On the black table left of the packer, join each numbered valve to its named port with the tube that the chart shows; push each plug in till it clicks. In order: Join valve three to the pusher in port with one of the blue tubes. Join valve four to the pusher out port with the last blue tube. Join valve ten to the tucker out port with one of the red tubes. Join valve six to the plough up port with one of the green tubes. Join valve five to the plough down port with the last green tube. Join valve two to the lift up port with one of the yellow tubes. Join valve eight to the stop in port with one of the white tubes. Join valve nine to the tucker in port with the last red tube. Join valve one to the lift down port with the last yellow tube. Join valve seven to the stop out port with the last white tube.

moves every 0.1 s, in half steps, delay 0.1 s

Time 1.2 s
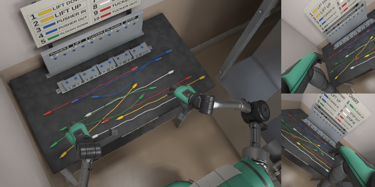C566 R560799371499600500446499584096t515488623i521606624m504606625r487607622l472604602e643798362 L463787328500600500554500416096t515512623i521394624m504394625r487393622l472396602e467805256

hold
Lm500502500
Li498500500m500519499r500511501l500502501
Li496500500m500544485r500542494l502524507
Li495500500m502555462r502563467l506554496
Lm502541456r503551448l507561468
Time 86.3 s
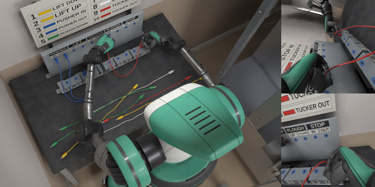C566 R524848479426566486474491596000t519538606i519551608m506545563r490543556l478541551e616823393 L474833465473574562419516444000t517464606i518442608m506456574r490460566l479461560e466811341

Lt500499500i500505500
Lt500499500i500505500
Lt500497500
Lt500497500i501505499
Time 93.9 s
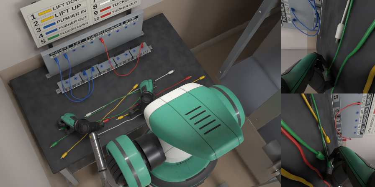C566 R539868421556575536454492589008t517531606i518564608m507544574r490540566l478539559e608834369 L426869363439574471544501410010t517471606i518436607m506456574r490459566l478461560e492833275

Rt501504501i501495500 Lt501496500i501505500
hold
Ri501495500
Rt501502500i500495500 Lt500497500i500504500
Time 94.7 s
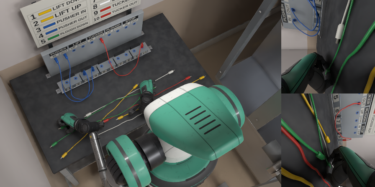C566 R539868421556575536454492589002t517534605i518558607m507544574r490540566l478539559e608834369 L426869363439574471544501410003t517466606i518441608m506456574r490459566l478461560e492833275

Rt503519490i503483490m500500497r500500497 Lt504478485i505520484
Rt504521488i504480488m500500497r500500497l500500498 Li505520485m500500497r500500497l501499497
R497498501t504523485i504478485m500500497r500500497l500500498 L503500499t504477485i505522485m500500497r500500497l501499497
R496490500m500500497r500500497l500500498 L504492500t503477485m500500497
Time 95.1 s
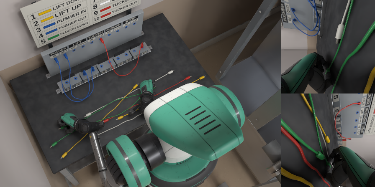C566 R539868421556575536454492589002t516534606i519558608m507544569r490540561l479540556e608834369 L426869363439574471544501410002t517465606i518442608m507456570r490459562l479461556e492833275

R497482498t504523485i504479485m500500497l500501498 L505484503m500500497r500500497l500500498
R495474497t503519489i503483489m500500497r500501497l500501498 L505474503t502480487i504519487m500500497l500500498
R493470496t502514492i502486492m500500497l500501498 L507470504t501484490i503515490m500500497r500499497l500500498
R490470497t502512493i501489493m500500497r500501497l500501498 L507472504t500489493i502511494m500500497l500499498
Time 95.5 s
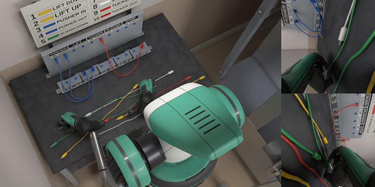C566 R538864421556575536454492588001t516534607i519557608m507544565r490541558l478541553e607835369 L427865364439574471544500410001t518466607i519443608m507456567r490459559l479460553e492833275

R492478498i501489493m500501498l500501498 L505478503m500500497r500499497l500499498
Rr499501499
hold
Li502511493m500499499r499498499l500499499
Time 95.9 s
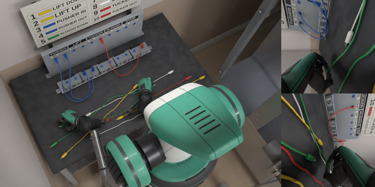C566 R537860420556575536454492588002t516534607i518557608m507545563r490542556l478542551e605835369 L428861364439574471544500410002t517466607i518443608m507456563r490458556l479459551e492833276

Rr500502500 L500500500500498500500
hold
hold
hold
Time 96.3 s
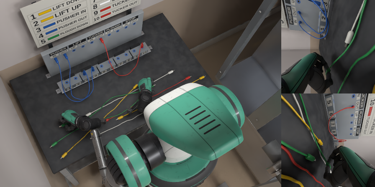C566 R537860420556575536454492589002t516534607i518557608m507545563r490543556l478542551e605835369 L428862364440574470544500410002t517466607i518443608m507455563r490457555l478458550e492833276

hold
L501498498
hold
hold
